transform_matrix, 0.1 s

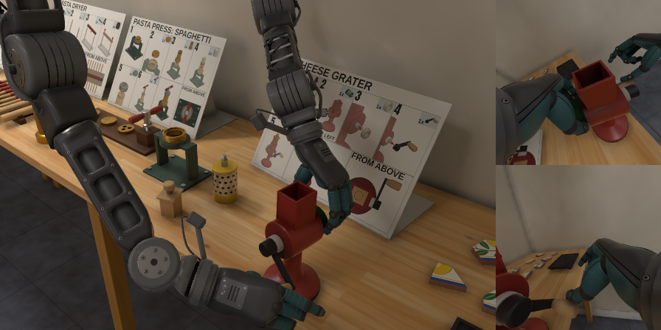R 574 -147 98, 28 73 -62, 94 -6 35, 39, tips 16 10 124, 15 84 125, 6 44 74, -10 40 66. L 482 0 130, -1 -17 -99, -100 -2 1, 47, tips 14 -15 124, 21 -82 125, 4 -72 124, -12 -74 122. Camera 865 -546 637, -61 60 -52, 71 71 0
right matrix: -0.216 0.935 0.280 0.574 0.678 -0.063 0.732 -0.147 0.703 0.348 -0.621 0.098; gripper: 0.039; thumb: 0.016 0.010 0.124; index: 0.015 0.084 0.125; middle: 0.006 0.044 0.074; ring: -0.010 0.040 0.066
left matrix: 0.027 -1.000 -0.010 0.482 -0.985 -0.025 -0.172 0.000 0.171 0.014 -0.985 0.130; gripper: 0.047; thumb: 0.014 -0.015 0.124; index: 0.021 -0.082 0.125; middle: 0.004 -0.072 0.124; ring: -0.012 -0.074 0.122

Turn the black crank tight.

right matrix: -0.234 0.935 0.268 0.525 0.631 -0.064 0.773 -0.144 0.740 0.350 -0.575 0.065; gripper: 0.040; thumb: 0.015 0.009 0.124; index: 0.016 0.084 0.125
left matrix: 0.028 -1.000 -0.009 0.483 -0.985 -0.026 -0.172 0.000 0.172 0.014 -0.985 0.130; gripper: 0.032; thumb: 0.017 -0.034 0.121; index: 0.020 -0.066 0.123; middle: 0.004 -0.073 0.123
